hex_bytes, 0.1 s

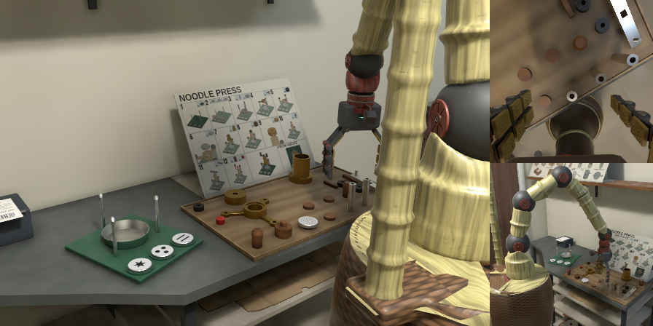R 275 460 1150, 0 100 0, 99 0 12, 114. Base. Camera 1372, 0 35 94, 100 -1 0

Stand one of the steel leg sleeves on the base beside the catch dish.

80A800893800800800700800800800
